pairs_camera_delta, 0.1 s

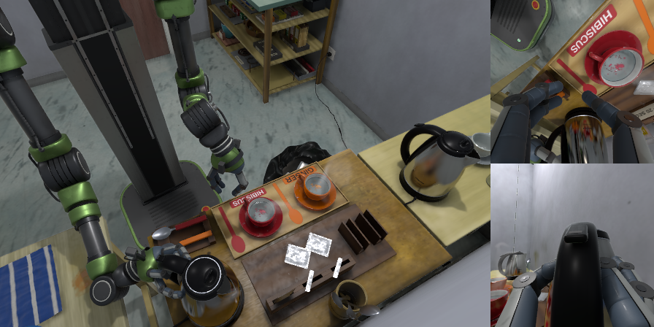R -141 239 690, 85 -14 -51, -25 73 -63, 15, tips 0 -10 145, 12 -21 108, -12 64 148. L -51 73 842, -4 72 69, 92 29 -25, 27, tips 0 23 146, 12 -21 147, -12 -21 146. Base. Camera 865, -3 -61 -80

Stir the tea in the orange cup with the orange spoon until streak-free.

R: position x=+1 y=+4 z=+6 rotation rx=+0.1 ry=-0.6 rz=+0.4 grip=-15 thumb thumb_x=+0 thumb_y=+18 thumb_z=-8 index index_x=+0 index_y=-6 index_z=-6 middle middle_x=-1 middle_y=-21 middle_z=+3 | L: position x=+0 y=-1 z=+0 grip=+1 thumb thumb_x=+0 thumb_y=+1 thumb_z=+0 index index_x=+0 index_y=+1 index_z=+0 middle middle_x=+0 middle_y=+0 middle_z=+0 | base forward=+0 left=+0 turn_left=+0.0
